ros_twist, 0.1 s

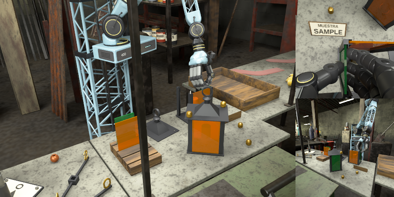R 637 64 938, 34 -23 -91, -34 -93 11, 0, tips 0 -12 175, 30 10 178, 0 10 178, -30 10 178. Base. Camera 1318 -1059 1486, -63 65 -42, 74 67 -6

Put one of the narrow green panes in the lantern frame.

twist: {linear: {x: 0.000, y: 0.000, z: 0.000}, angular: {x: 0.00, y: 0.00, z: 0.00}}
gripper: {position: 0.000}
thumb: {thumb_x: 0.000, thumb_y: -0.026, thumb_z: 0.010}
index: {index_x: 0.000, index_y: 0.020, index_z: 0.005}
middle: {middle_x: 0.000, middle_y: 0.021, middle_z: 0.005}
ring: {ring_x: 0.000, ring_y: 0.020, ring_z: 0.005}
cmd_vel: {linear: {x: 0.000, y: 0.000}, angular: {z: 0.00}}
